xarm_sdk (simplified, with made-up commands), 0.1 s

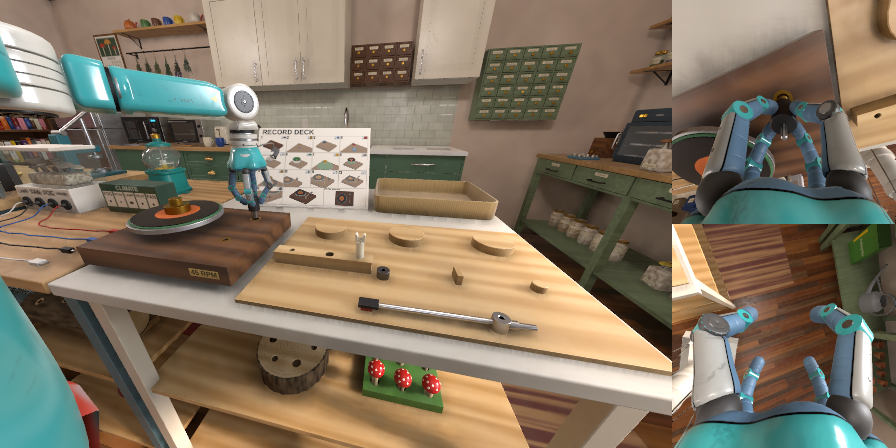R 440 -390 321, 47 -12 -87, -48 -87 -13, 76, tips 0 -45 123, 44 0 123, 0 44 123, -45 0 123. L 425 566 101, 0 -2 -100, 78 -63 1, 23, tips 0 18 123, 18 0 123, 0 -18 123, -18 0 123. Base. Head 40 23. Camera 147 60 266, 70 59 -39, 65 -76 0
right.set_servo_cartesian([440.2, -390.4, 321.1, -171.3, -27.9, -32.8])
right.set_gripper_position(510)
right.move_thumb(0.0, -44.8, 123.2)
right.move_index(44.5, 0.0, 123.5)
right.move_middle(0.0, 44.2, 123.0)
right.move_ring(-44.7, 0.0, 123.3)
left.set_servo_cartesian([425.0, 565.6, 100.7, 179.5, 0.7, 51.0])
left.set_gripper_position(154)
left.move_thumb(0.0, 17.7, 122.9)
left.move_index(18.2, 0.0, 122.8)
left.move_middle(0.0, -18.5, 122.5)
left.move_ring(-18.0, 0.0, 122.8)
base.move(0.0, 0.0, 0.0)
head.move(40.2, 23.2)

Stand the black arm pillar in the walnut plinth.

right.set_servo_cartesian([440.0, -390.4, 321.2, -171.3, -27.9, -32.8])
right.set_gripper_position(509)
right.move_thumb(0.0, -44.9, 123.2)
right.move_index(44.8, 0.0, 123.5)
right.move_middle(0.0, 44.4, 123.1)
right.move_ring(-45.2, 0.0, 123.4)
left.set_servo_cartesian([425.0, 564.9, 96.4, 179.5, 0.7, 51.0])
left.set_gripper_position(55)
left.move_thumb(0.0, 6.7, 116.9)
left.move_index(2.2, -1.0, 114.8)
left.move_middle(0.0, -2.5, 114.9)
left.move_ring(-2.0, -1.0, 114.8)
head.move(40.1, 23.2)
